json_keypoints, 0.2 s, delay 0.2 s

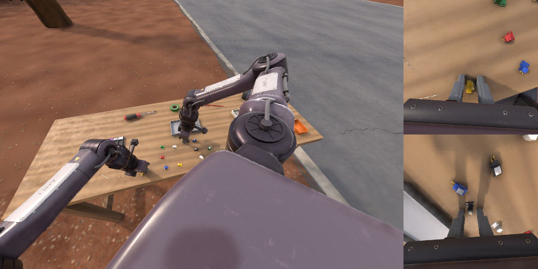R 396 -409 817, 20 5 -98, -26 97 0, 23. L 471 -156 817, 7 -19 -98, -94 -34 0, 22. Camera 93 -69 1446, 30 -53 -79, -87 -50 0
{"right": {"points": [372.2, -415.6, 934.5, 401.2, -429.9, 816.9, 390.1, -388.5, 817.0]}, "left": {"points": [463.0, -132.8, 933.9, 451.5, -163.3, 816.5, 491.5, -149.0, 816.6]}}

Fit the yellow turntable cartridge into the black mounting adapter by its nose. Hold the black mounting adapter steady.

{"right": {"points": [371.0, -415.5, 934.3, 397.8, -419.2, 816.9, 392.5, -399.9, 816.8]}, "left": {"points": [463.5, -132.9, 934.0, 462.7, -159.7, 816.6, 481.6, -153.0, 816.6]}}
